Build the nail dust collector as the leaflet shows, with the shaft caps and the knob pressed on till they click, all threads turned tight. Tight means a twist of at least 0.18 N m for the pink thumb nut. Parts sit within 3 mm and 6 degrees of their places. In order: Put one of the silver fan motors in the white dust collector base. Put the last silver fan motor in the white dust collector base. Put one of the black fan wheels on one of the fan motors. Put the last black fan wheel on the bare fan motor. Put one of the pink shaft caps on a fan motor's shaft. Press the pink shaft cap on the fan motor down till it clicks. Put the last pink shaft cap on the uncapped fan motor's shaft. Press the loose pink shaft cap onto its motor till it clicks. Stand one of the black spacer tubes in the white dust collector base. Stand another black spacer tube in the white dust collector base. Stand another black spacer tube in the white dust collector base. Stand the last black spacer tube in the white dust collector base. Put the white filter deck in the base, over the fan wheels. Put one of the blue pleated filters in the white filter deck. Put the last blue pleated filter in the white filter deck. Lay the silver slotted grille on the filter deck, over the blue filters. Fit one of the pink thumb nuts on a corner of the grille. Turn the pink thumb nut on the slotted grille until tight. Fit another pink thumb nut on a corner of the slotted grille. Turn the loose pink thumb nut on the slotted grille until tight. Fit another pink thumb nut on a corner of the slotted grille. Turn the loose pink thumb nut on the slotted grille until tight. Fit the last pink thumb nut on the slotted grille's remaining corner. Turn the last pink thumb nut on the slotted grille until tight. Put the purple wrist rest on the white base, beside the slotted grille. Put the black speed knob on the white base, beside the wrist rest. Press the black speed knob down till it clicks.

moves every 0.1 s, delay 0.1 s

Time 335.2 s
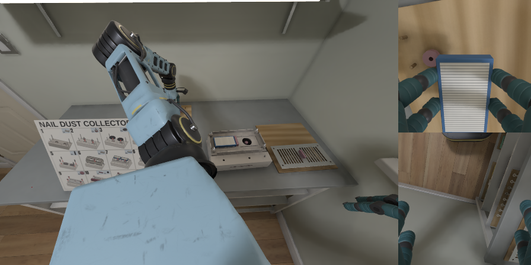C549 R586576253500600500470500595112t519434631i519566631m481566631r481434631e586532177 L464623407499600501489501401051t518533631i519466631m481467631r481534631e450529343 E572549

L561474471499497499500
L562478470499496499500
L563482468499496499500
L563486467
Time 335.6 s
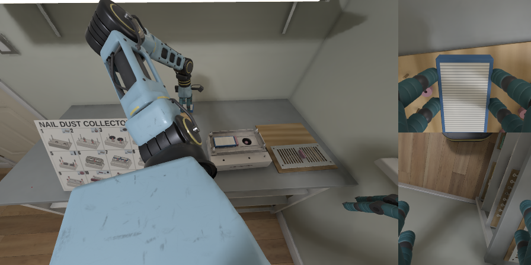C549 R586576253500600500470500595112t519434631i519566631m481566631r481434631e586532177 L484615398500600501493501400051t518533631i519466631m481467631r481534631e453520340 E572549

L563489465500497499500e518489503
L563492464500497499500e520492505
L562495462500496499500e522495507
L562498461499496499500e523500510
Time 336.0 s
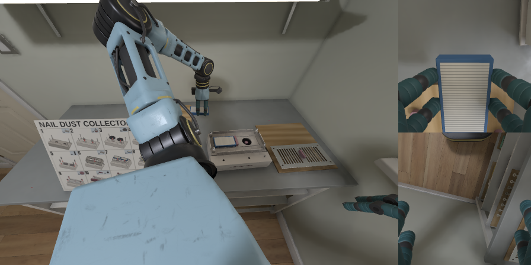C549 R586576253500600500470500595112t519434631i519566631m481566631r481434631e586532177 L508611385499600501497501400051t518533631i519466631m481467631r481534631e460515340 E572549

L561500460499496499500
L560502460499497499500
L560503459499497499500
L560505458500496498500e531512516
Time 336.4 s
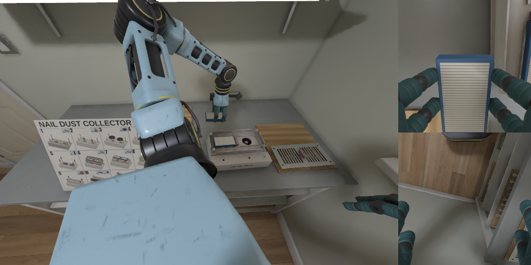C549 R586576253500600500470500595112t519434631i519566631m481566631r481434631e586532177 L525611374499600501501501400051t518533631i519466631m481467631r481534631e466516343 E572549

L559506457500496498500e536513516
L558507458500496498500e542512513
L557509458499496498500e548511510
L555511459e552507504
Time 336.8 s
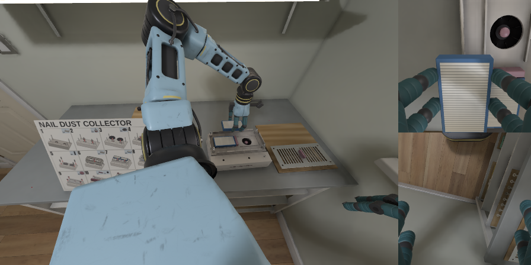C549 R586576253500600500470500595112t519434631i519566631m481566631r481434631e586532177 L545614361499600501505501400051t518533631i519466631m481467631r481534631e478519348 E572549

L546513465499497498500
L534515472
L520511483
L509506491
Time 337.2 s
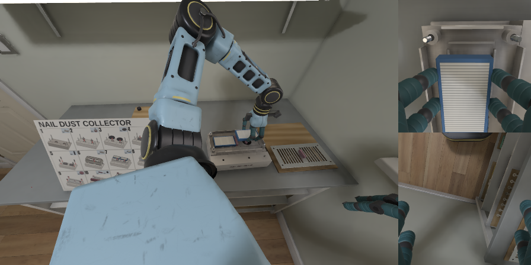C549 R585576253500600500470500595112t519434631i519566631m481566631r481434631e586532177 L559618350499600501508501400051t518533631i519466631m481467631r481534631e496521348 E572549

hold
hold
hold
hold
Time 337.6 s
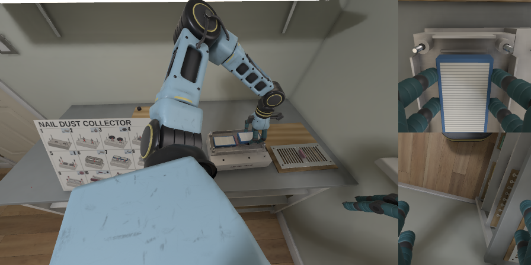C549 R585576253500600500470500595112t519434631i519566631m481566631r481434631e586532177 L561619349501600500508500400051t518533631i519466631m481467631r481534631e497521348 E572549

L499503499
L499507500
L498509500
L498510499
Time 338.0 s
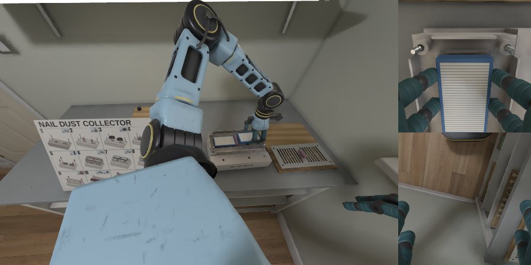C549 R586576253500600500470500595112t519434631i519566631m481566631r481434631e586532177 L561621349501600500508500400051t518533631i519466631m481467631r481534631e497521349 E572549

L498509499
L498508499
L499505499
hold
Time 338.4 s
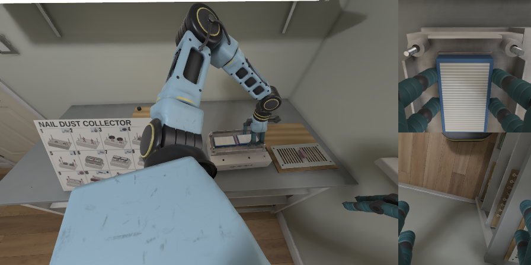C549 R586576253500600500470500595112t519434631i519566631m481566631r481434631e586532177 L560624349501600500508500400051t518533631i519466631m481467631r481534631e498523349 E572549

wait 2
Lt500492499i500512498m500512498r500488498
Lt500497500i500504500m500504500r500496500
Lt500501500i500499500m500499500r500501500
Lt500503500i500497500m500497500r500503500
Lt500505500i500495500m500495500r500505500
Li500496500m500496500
hold
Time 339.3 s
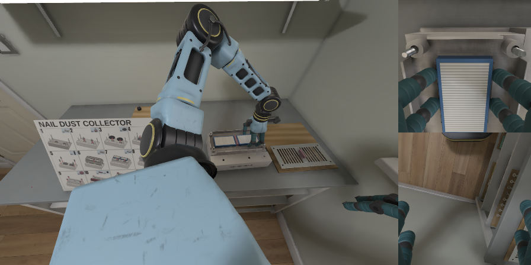C549 R586576253500600500470500595112t519434631i519566631m481566631r481434631e586532177 L560624350501600500508500400058t518537631i519463631m481463631r481537631e498523349 E572549

hold
L499498499
L499489499
L499478498
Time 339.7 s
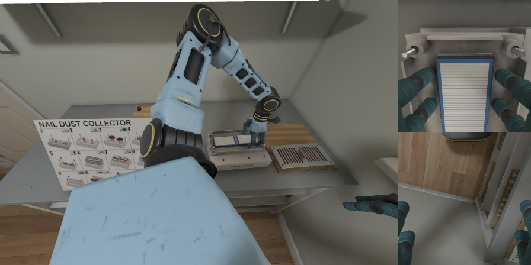C549 R585576253500600500470500595112t519434631i519566631m481566631r481434631e586532177 L560624350501600500508500400062t518539631i519461631m481461631r481539631e498523349 E572549

L499467498
L498462498
L498463499
L499469499
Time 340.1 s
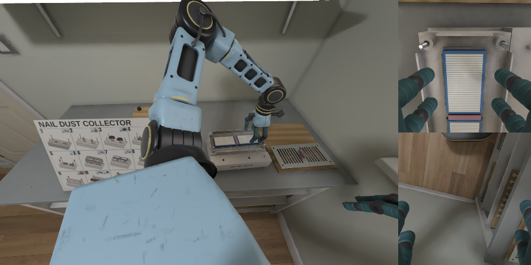C549 R585576253500600500470500595112t519434631i519566631m481566631r481434631e586532177 L560614349501600500508500400062t518539631i519461631m481461631r481539631e494520348 E572549

L500480499
L500490499500500501500
hold
hold
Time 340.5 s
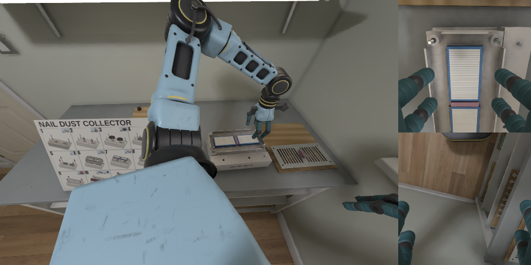C549 R586576253500600500470500595112t519434631i519566631m481566631r481434631e586532177 L560608350501600500508500400062t518539631i519461631m481461631r481539631e491518348 E572549

hold
B502498500
B509492500
B519483500
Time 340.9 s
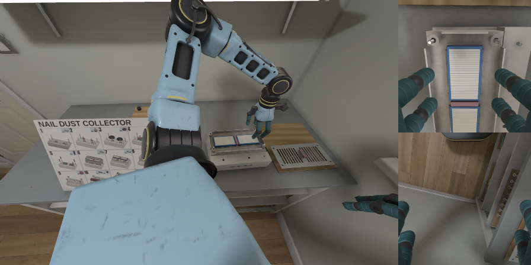C549 R586575252500600500470500595112t519434631i519566631m481566631r481434631e587532176 L561608349501600500508500400062t518539631i519461631m481461631r481539631e493518347 E572549

B528474500
B536466500
B542461500
B545458500
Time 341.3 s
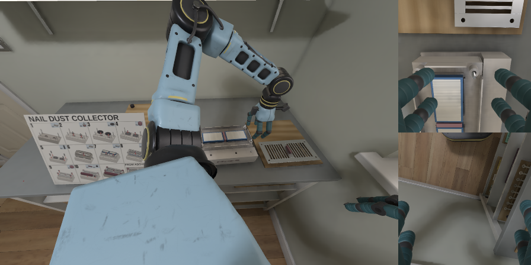C549 R586576252500600500470500595112t519434631i519566631m481566631r481434631e584532177 L561608349500600500508500400062t518539631i519461631m481461631r481539631e490518349 E572549

B546457500
B544459500
B541462500
B535467500
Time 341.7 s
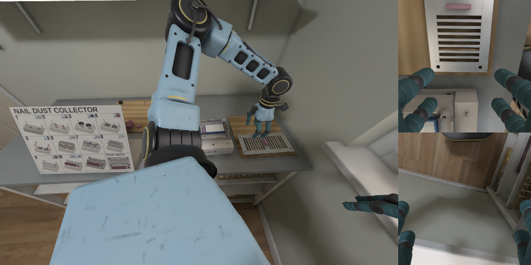C549 R585576253500600500470500595112t519434631i519566631m481566631r481434631e583532178 L560608350500600500508500400062t518539631i519461631m481461631r481539631e488518349 E572549

B528474500
B519483500
B509492500
hold
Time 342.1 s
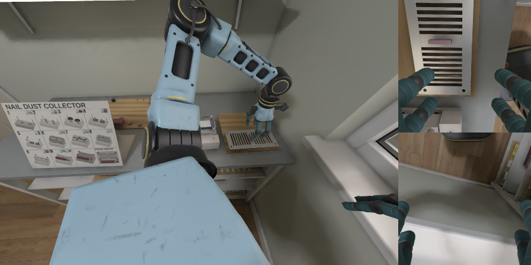C549 R585576253499600500470500595112t519434631i519566631m481566631r481434631e584531178 L559608350500600501508501400062t518539631i519461631m481461631r481539631e489518349 E572549

hold
hold
hold
hold
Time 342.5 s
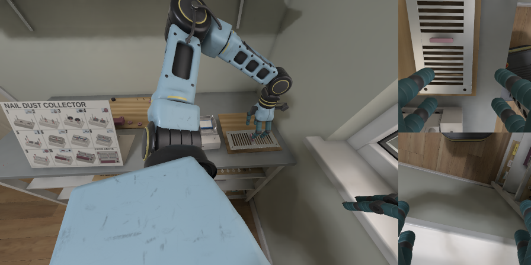C549 R586576253500600500470500595112t519434631i519566631m481566631r481434631e587532176 L561607349501600500508500400062t518539631i519461631m481461631r481539631e492518347 E572549

hold
hold
hold
L502504503500510500500t500490500i500509500m500509500r500491500
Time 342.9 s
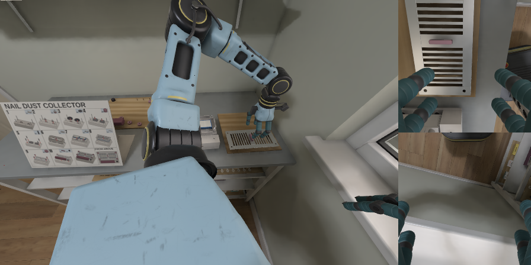C549 R585576253500600500470500595112t519434631i519566631m481566631r481434631e586532177 L560608350500600500508500400062t518539631i519461631m481461631r481539631e491518348 E572549

L506508507500520500500t500488500i500512500m500512500r500488500
L508513511500531500500t500488500i500512500m500512500r500488500
L509515513500539500500t500488500i500512500m500512500r500488500
L509517513500543500500t500495500i500506500m500506500r500494500
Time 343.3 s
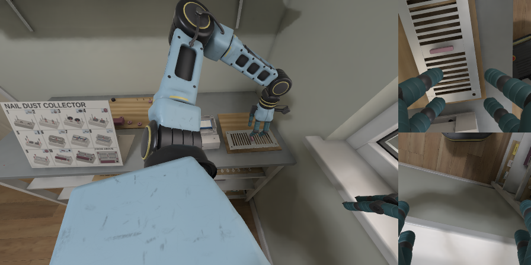C549 R586576253500600500470500595112t519434631i519566631m481566631r481434631e586532177 L562611352500600500484500401040t518527631i519471631m481471631r481529631e493521349 E572549

L509518513500545500500t500496499i500507498m500507498r500493498
L508519513501545499500t500496500i500505500m500505500r500495500
L507520512501546499500i500505500m500505500r500495500
L507521511500546499500
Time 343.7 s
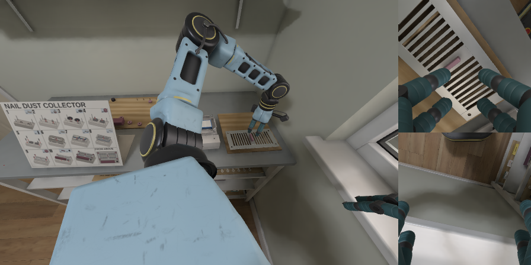C549 R586576253500600500470500595112t519434631i519566631m481566631r481434631e586532177 L565617357500600500438500422026t518521631i519479631m481479631r481521631e497527351 E572549

L506521510500546500500t500497499i500505499m500505499r500495499
L505521509500544500500t501500500i500501500m500501500r500499500
L503521507501542500500t500500501
L502518505501535499500t500501501
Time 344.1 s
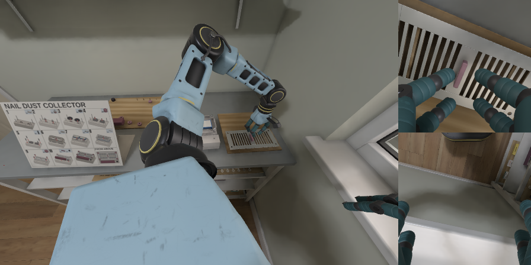C549 R585576253500600500470500595112t519434631i519566631m481566631r481434631e586532177 L568625361499600500405499468020t519518631i519482631m481482631r481518631e501533352 E572549

L500514502500527499500
L500508501500516499500
L499504499500508500500
hold
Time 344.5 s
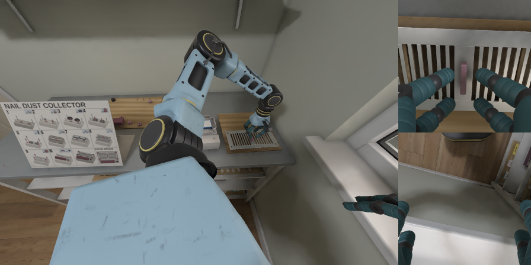C549 R585576253500600500470500595112t519434631i519566631m481566631r481434631e586532177 L568629362500600500400500492021t519519631i519482631m481482631r481518631e502535353 E572549

hold
hold
L500507499
L500514499
L500518499
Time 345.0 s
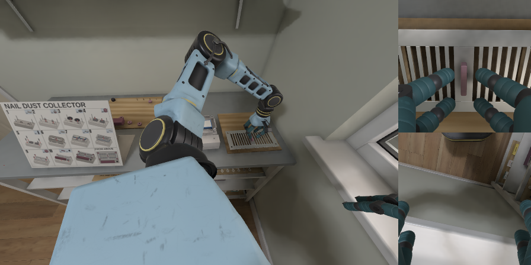C549 R585576253500600500470500595112t519434631i519566631m481566631r481434631e586532177 L568631362500600500400500493021t519519631i519482631m481482631r481518631e503536353 E572549

L500516499
hold
hold
L499500499
